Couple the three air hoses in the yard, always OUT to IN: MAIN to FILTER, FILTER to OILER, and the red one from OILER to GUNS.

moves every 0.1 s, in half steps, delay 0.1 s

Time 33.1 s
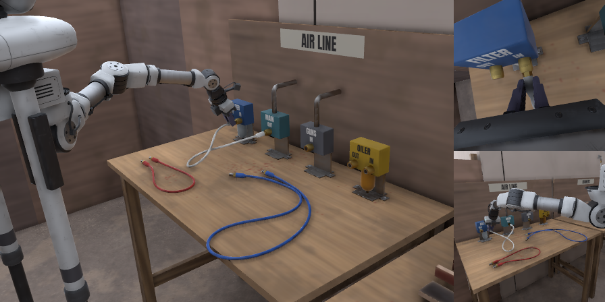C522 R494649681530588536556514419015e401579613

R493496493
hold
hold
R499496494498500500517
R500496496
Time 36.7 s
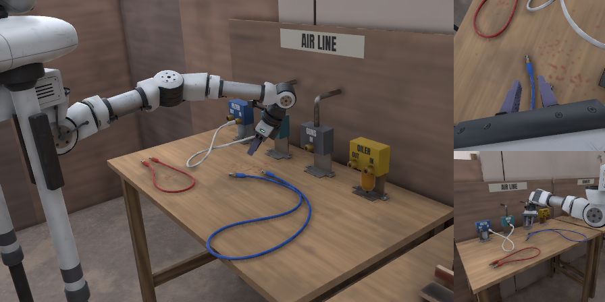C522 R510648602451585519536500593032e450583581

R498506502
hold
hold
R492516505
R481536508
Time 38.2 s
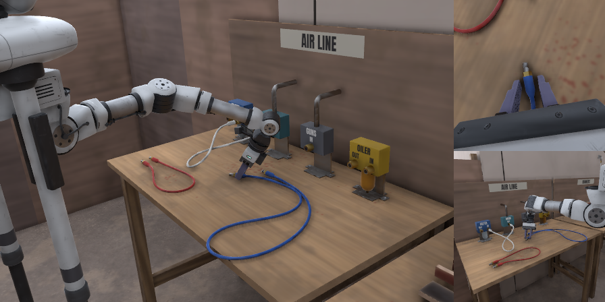C522 R498672606452586519535499594032e441591591

hold
R500500500500500500500
hold
hold
hold
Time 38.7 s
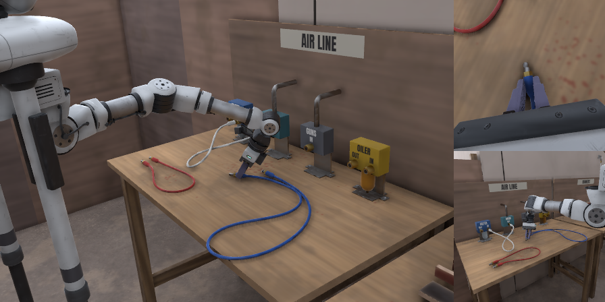C522 R498672606452586518535500594016e441591592

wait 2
R498484500
R496462498500502500500
R494424498500516502500
R492394497498534504500
R492378499496548504500
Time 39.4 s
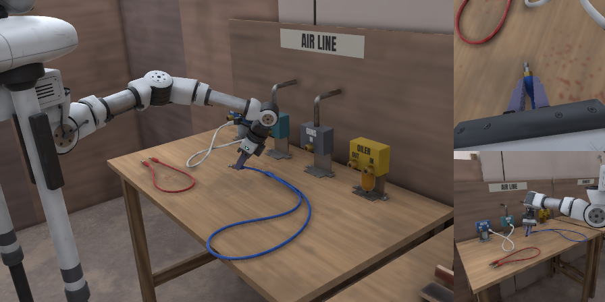C522 R497660606453585522543500590016e439585593

R487382507496556504500
R477406536496562504500
R464436565496564506500
R459464585498564506500
R458486589498564506500e410484543
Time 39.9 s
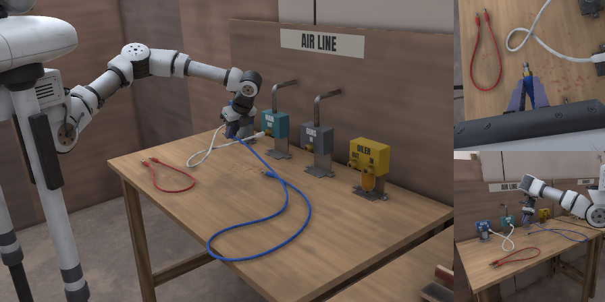C522 R492637613466585539580505559016e425564598

R461498587498564506500e401520554
R461502587499564506500e397530552
R460502589499564506500
R461504587499564506500
R461508585500566504500
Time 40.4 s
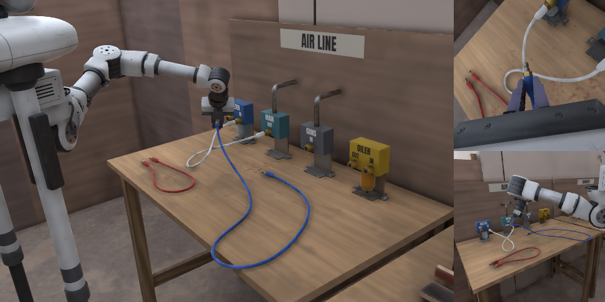C522 R480635639492585552599510498016e399565610

R458510589502566504500
R456512593501564506500
R458516597501564506500
R471524606502564504500
R489530611504560504500
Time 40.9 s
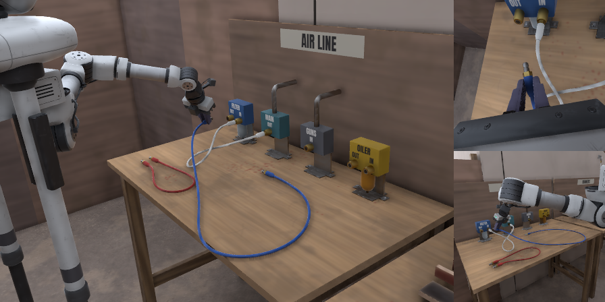C522 R470638662517585550583514447016e374568614

R519536604504550504500
R547536588504538502500
R549530556502520502500
R536518529
R519506510502502500500
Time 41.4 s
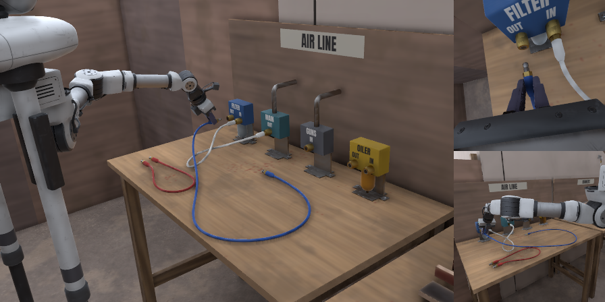C522 R476647687534585541556517419016e378583617

R508502503
hold
hold
R500500498
hold
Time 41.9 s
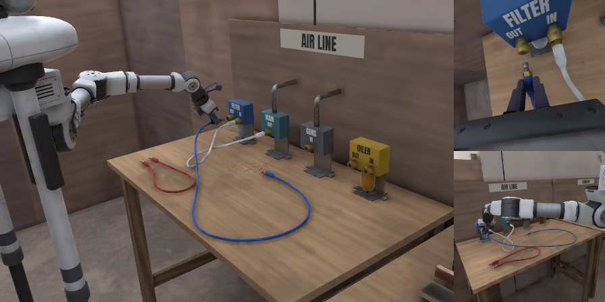C522 R478648688534584542555518419016e382585617

R504500502
R512500505498500502500
R515502507
R515500509
R515498509
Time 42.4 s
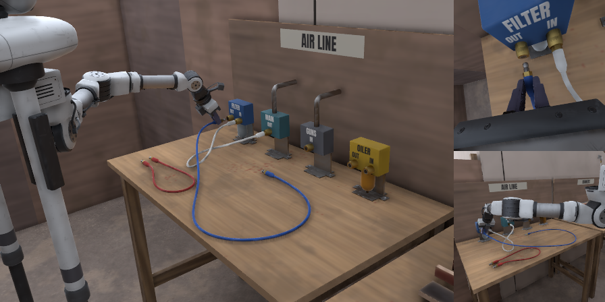C522 R480648689533585541555518418016e385585617

R513498509
R515500509
R517500511
R521498512
R527500512
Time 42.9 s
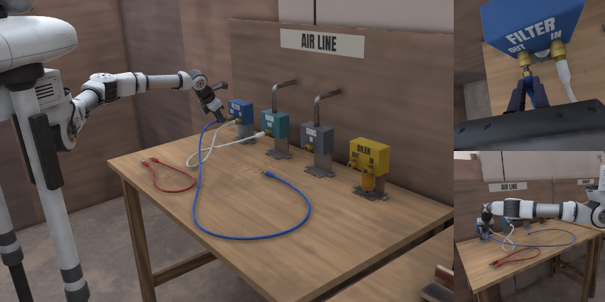C522 R483648691533585541555518418016e390587616

R533500515
R531500513502500496500
R533500515
R533500513
R525500510
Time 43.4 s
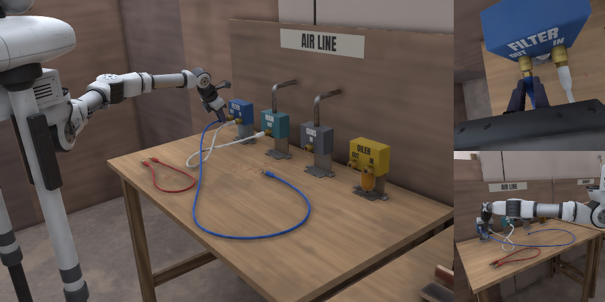C522 R485648693530587539556517419016e397588615

R514500505
R506500501
R500498498
R498498496
R498498496
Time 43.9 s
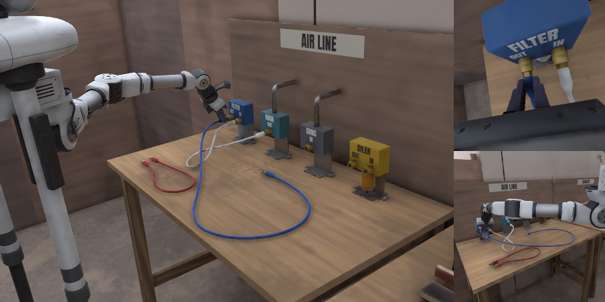C522 R486648693532585541556518419016e394588616

hold
hold
R502498496500502500516
R504498498
hold
hold
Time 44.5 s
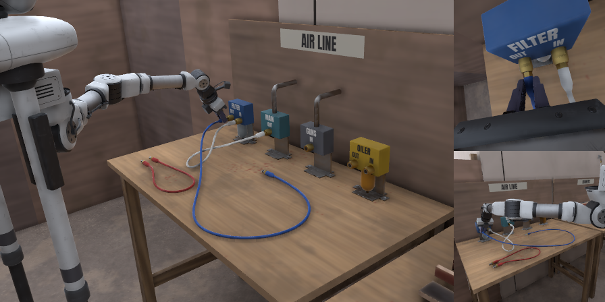C522 R486648693533585541556518419023e394588616

hold
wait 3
R500500500500500500469
hold
hold
hold
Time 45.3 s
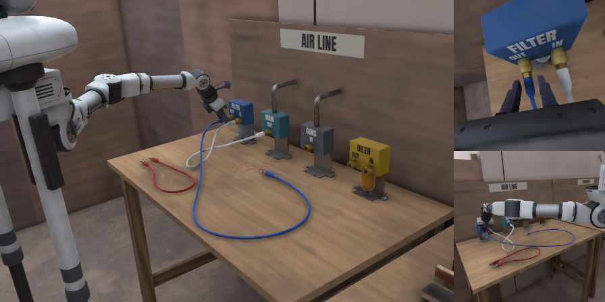C522 R486648693533585541555518419032e394588616

hold
hold
R504500500
R512500503
R519500508
R525502510
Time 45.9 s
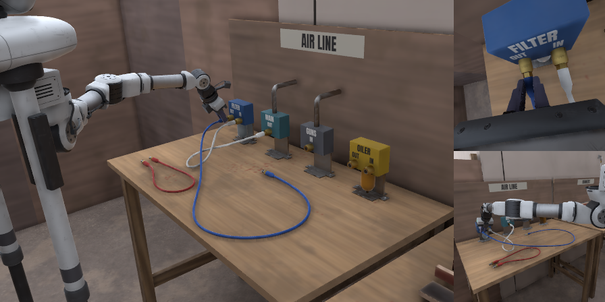C522 R486648693533585541555518419016e395588616

R529502510
R529502510504502494500
hold
R527502510
R521502508
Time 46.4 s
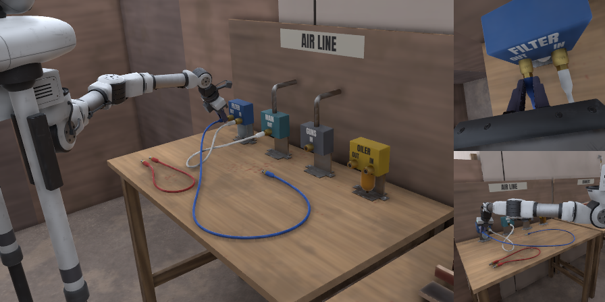C522 R486648693530587540556518419016e398589615

R512502505
R504502500
R498502498
R496502496
R496502496
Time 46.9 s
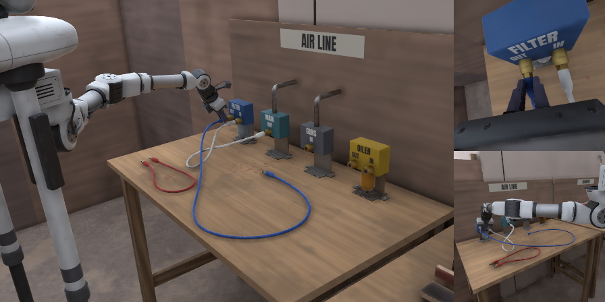C522 R486648693533585541555518419016e395588616

hold
hold
R500500498498500500516
R502500498
hold
hold
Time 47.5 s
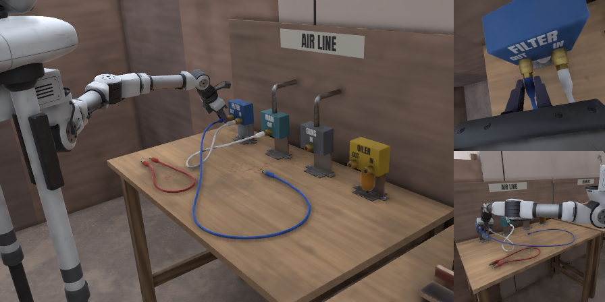C522 R486648693533585541555518419027e394588616

hold
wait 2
R497488494
R492472481
R490452453498492496500
R492442423495482492500
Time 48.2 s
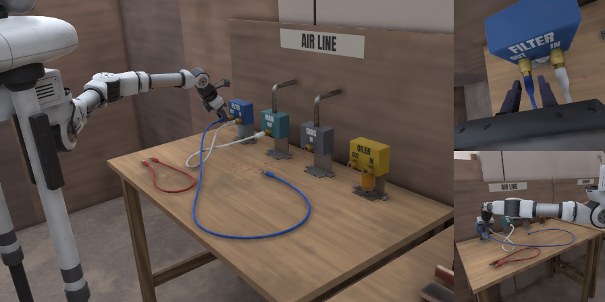C522 R485645691533585541555518419032e392586616

R506452400493470491500
R522470387493462491500
R532486382493454491500
R538496385495450494500
R544502387497446494500
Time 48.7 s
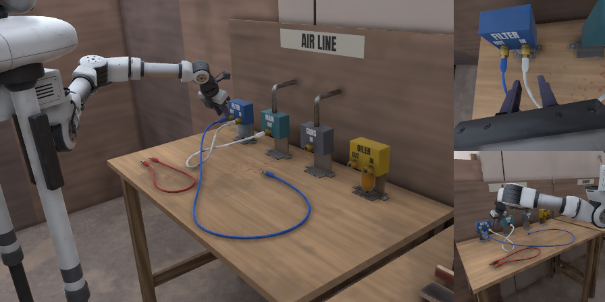C522 R488635665528584546578509438032e386571614

R546504387497442494500
R551506390498438496500
R555506392498438496500
R561508395498438496500
R563510397500438496500
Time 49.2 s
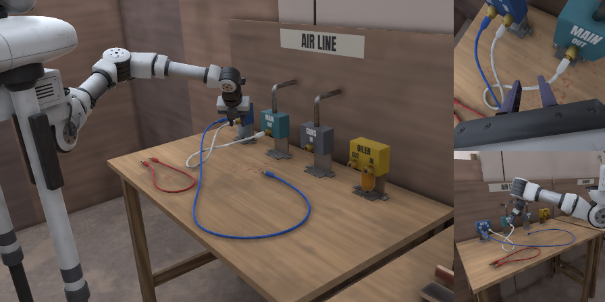C522 R501636635504585553599504486032e410567607

R569512399500440498500
R572512404500444498500
R576518404500450498500
R576524406502454498500
R569540418502460498500
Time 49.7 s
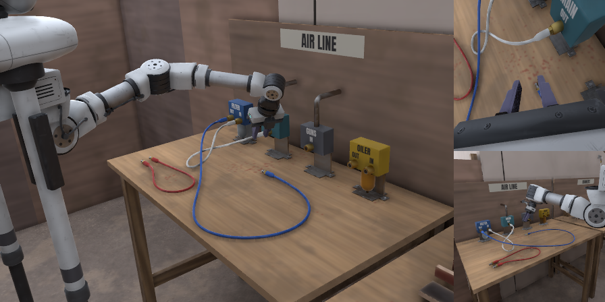C522 R518638611480585549594502535032e444577587

R558554435500470498500
R531552464500482498500
R509540491
R499520506
hold
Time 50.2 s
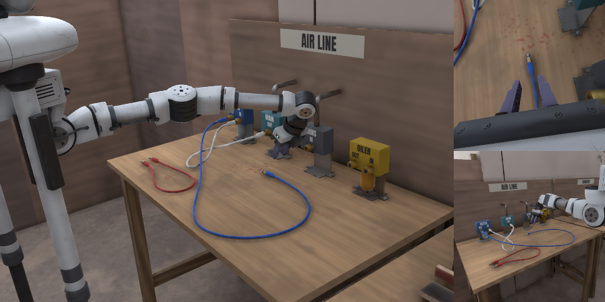C522 R531651595468585542580501560032e461591564

hold
hold
R495516510
R488536519
R479562532
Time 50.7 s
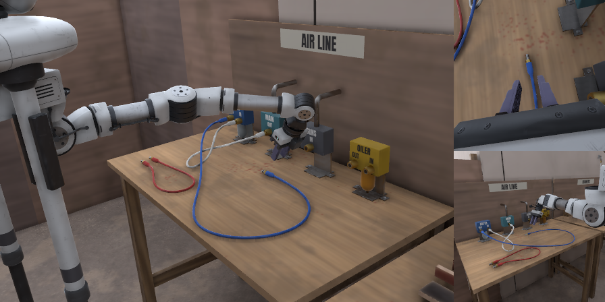C522 R531653596468585543580500560032e460592565

R475576538500500498500
R475572536
R482552527
R489534517
R493520509
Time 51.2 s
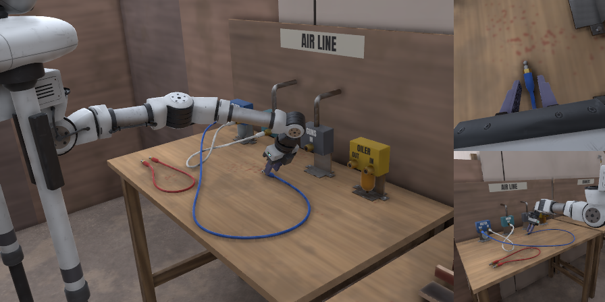C522 R525670604469585543580500560032e456599573

hold
hold
R500500500
R500500500500500500469
hold
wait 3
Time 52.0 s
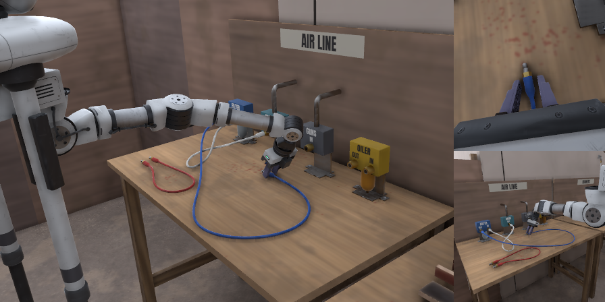C522 R524672605469585543580500560032e455600574

hold
hold
hold
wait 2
R498484500
R498464500500502500500
